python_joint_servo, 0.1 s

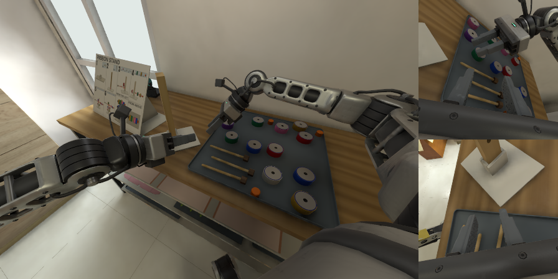R joints 74 62 -74 98 -70 61 -27, 493 -198 104, 20 62 -76, 85 -50 -18, 35. L joints 64 35 -74 123 -133 35 58, 409 -82 160, 36 -87 -35, -72 -49 49, 46. Torso joints 334. Base. Head -23 42. Camera 117 -33 414, 69 -29 -67, -39 -92 0
right.servo_j([1.293, 1.077, -1.291, 1.706, -1.228, 1.069, -0.478])
right.gripper.move(0.035)
left.servo_j([1.118, 0.612, -1.291, 2.146, -2.326, 0.617, 1.020])
left.gripper.move(0.046)
torso.move(0.334)
base.move(0.000, 0.000, 0.000)
head.move(-0.399, 0.731)

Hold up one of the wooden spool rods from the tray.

right.servo_j([1.346, 1.100, -1.344, 1.782, -1.352, 1.150, -0.287])
left.servo_j([1.115, 0.613, -1.290, 2.147, -2.329, 0.616, 1.021])
